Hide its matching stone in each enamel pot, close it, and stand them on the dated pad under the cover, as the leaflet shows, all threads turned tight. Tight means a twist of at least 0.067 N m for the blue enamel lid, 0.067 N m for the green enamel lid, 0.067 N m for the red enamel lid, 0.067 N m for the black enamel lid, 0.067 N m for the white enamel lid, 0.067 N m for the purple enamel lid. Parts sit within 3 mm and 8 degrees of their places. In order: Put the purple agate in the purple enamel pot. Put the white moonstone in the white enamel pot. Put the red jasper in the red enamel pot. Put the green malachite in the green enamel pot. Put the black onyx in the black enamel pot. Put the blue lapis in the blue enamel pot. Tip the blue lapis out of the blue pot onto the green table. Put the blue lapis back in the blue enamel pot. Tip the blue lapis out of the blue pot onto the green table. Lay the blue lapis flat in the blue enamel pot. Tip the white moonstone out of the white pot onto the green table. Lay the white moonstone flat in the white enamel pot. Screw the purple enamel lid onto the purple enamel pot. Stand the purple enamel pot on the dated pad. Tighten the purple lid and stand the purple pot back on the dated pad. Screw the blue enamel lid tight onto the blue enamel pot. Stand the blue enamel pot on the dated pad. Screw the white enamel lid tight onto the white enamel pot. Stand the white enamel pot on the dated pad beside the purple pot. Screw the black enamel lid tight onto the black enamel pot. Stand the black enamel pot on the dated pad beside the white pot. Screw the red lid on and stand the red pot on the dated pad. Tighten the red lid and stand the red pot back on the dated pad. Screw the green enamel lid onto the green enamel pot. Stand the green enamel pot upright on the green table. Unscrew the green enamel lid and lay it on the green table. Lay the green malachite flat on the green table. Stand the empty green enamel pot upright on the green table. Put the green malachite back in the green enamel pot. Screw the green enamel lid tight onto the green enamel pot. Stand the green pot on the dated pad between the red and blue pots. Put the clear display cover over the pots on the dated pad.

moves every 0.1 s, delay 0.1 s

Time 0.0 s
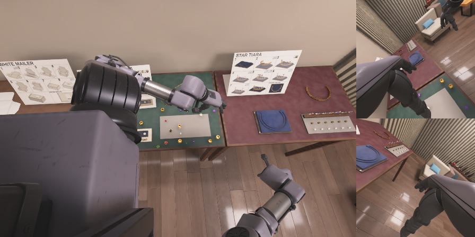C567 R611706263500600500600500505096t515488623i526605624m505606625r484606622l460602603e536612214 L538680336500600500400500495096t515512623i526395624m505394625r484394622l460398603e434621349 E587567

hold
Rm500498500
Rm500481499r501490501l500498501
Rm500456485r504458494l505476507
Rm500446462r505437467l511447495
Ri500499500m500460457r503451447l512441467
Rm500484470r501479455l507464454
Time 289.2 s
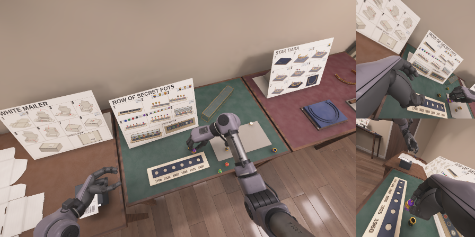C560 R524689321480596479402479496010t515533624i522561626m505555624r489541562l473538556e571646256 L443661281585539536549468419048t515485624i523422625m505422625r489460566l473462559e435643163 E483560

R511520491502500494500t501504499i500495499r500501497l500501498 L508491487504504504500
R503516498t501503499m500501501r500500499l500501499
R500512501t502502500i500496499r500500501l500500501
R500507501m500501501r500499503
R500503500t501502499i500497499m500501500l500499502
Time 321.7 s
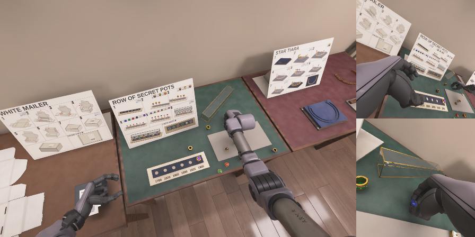C560 R577713371500600500496500600013t515534624i522563625m505560625r489540565l473538559e574639269 L447657274584543535547477415048t515484624i523422626m505422625r489460566l473462559e435640156 E483560

Rm500496498r500500497
Rl500500498
Rr500500497l500500498
hold
Rr500501497l500501498
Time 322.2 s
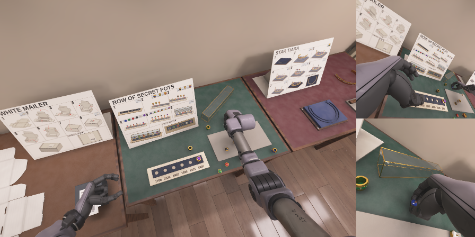C560 R577713371500600500496500600012t515534624i522563625m505560625r489540560l473538555e574639269 L447657274584543535547477415048t515484624i523422626m505422625r489460566l473462559e434640156 E483560

R500497500
R500492500r500501498l500501498
R504486497
R511482493500501501500
R522483484499502500500r500502499l500501499
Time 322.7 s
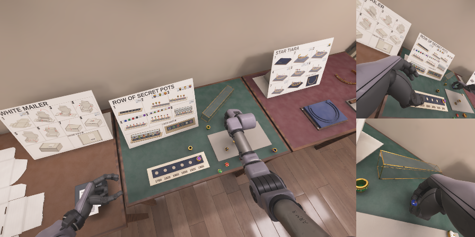C560 R577710370500600500496500600012t515534624i522563625m505560625r488541557l473539552e576640268 L447657274584543535547477415048t515484624i523422626m505422625r489460566l473462559e435640156 E483560

R532488476500503500500
R539493471500505500500
R542495469500506501500
R542495469500506501500
R543496468500506500500
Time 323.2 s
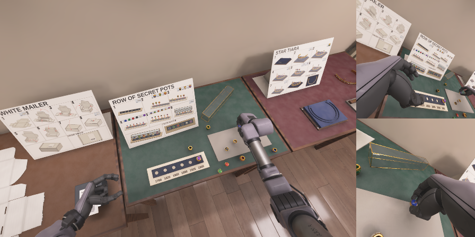C560 R593704358500600500503500600012t515534624i522563625m505560624r488543556l472540551e593642254 L447657274584543534547477415048t515484624i523422626m505422625r489460566l473462559e434640156 E483560

R543497467499506500500
R542497469499506500500
R543497469500506500500
R543497469500506500500
R541499469500506500500
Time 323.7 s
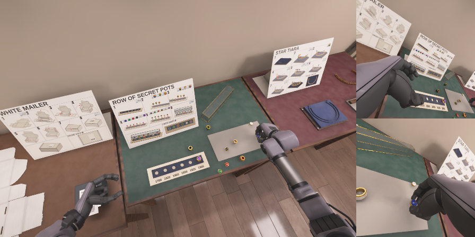C560 R617702340500600500514500599012t515534624i522563625m505560624r488543556l472540551e619632235 L447657274584543534547477415048t515484624i523422626m505422625r489460566l473462559e434640156 E483560

R539501471500505500500
R533504475500503500500
R525506481500502500500
R516506488500502500500
hold
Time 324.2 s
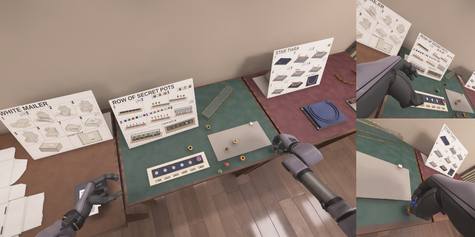C560 R633703328500600500521500598012t515534624i522563625m505560624r488543556l472540551e630623229 L447657274584543534547477415048t515484624i523422626m505422625r489460566l473462559e434640156 E483560

R501501499
hold
hold
R500500500
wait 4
R500503499
R499505498500500501500
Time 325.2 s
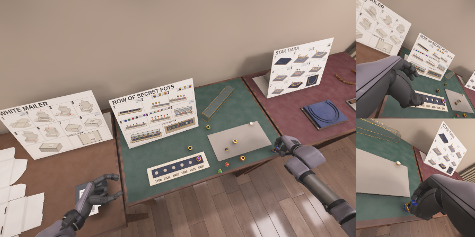C560 R635703327500600500522500598012t515534624i522563625m505560624r488543556l472540551e630622228 L447657274584543535547477415048t515484624i523422626m505422625r489460566l473462559e435640156 E483560

R499506497
R500506498
R500505499
R500503500
R500502500
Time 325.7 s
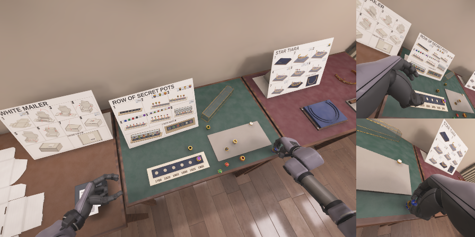C560 R635706326499600500522500598012t515534624i522563625m505560624r488543556l472540551e629624228 L447657274584543535547477415048t515484624i523422626m505422625r489460566l473462559e435640156 E483560

R500502500
hold
hold
hold
R500501500t502508498i500495499m500497499
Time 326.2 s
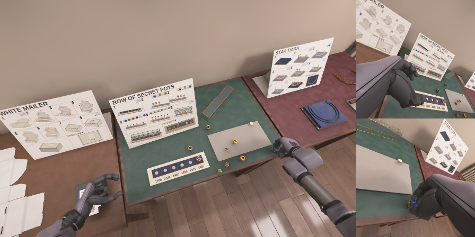C560 R635707326499600500522500598012t515534624i522563625m505560624r488543556l472540551e628625228 L447657274584543535547477415048t515484624i523422626m505422625r489460566l473462559e435640156 E483560

Rt502506498m500498499
R500502500t501506499
Rt501505499i500496499m500499500r500499501
hold
Ri500497499r500499501l500500501
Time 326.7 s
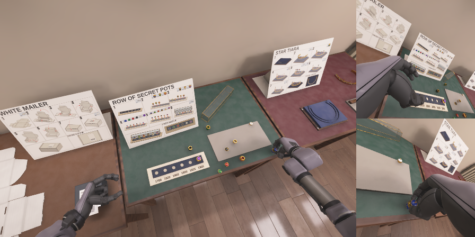C560 R635707326499600500522500598013t515533624i522562625m505560625r488543556l472540551e628625228 L447657274584543535547477415048t515484624i523422626m505422625r489460566l473462559e434640156 E483560

Rr500500501
Rr500500501
Rt501508498i500496499m500498499r500500502l500500501
R500501500500503500500t502516495i499492498m500495498
R500501500500506500500t503524491i499488496m500491496r500499500
R499501500500510500500i499487496m500490496r500500499l500500499
R499501500500513500500r500501498
R499501500500515500500l500500498
